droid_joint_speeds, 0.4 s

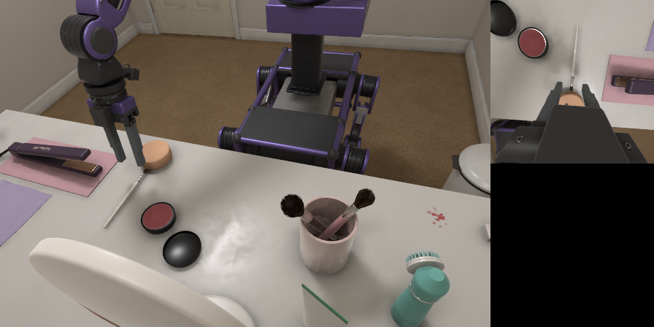R joints 33 58 19 71 -17 44 -12, 636 -230 69, 17 0 -99, 0 -100 0, 40. Torso joints 92. Camera 967 204 512, -62 -31 -72, -34 93 -11

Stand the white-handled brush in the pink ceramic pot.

[-0.01, 0.06, -0.01, -0.03, -0.01, -0.02, -0.01, 0.51, 0.000]
